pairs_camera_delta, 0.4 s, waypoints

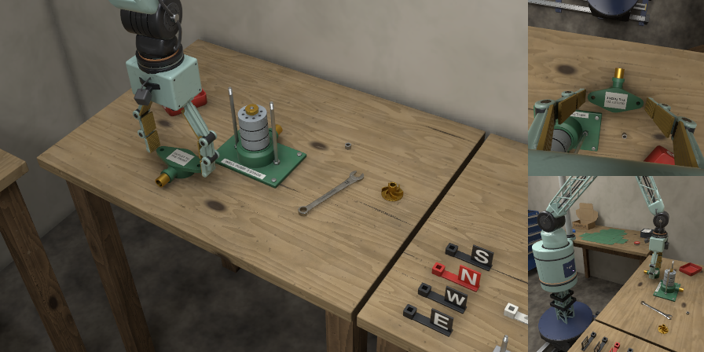R -179 -42 1519, 7 75 66, -81 -34 47, 143. Camera 997, -8 -75 -66

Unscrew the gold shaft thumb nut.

position x=+0 y=-4 z=-4 rotation rx=+0.3 ry=+2.2 rz=+2.0 grip=+7
